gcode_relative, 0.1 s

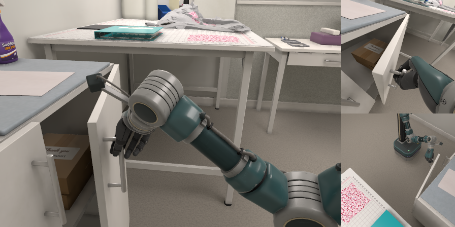R 636 -364 764, 43 5 -90, 14 -99 1, 0, tips 14 45 122, 21 50 125, 5 57 125, -13 49 122, -28 51 109. Camera 456 111 1079, 11 -91 -41, -99 -12 2

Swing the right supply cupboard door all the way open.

G91 G1 X-19.9 Y-7.8 Z0.0 A0.2 B-0.1 C1.1 S0.0
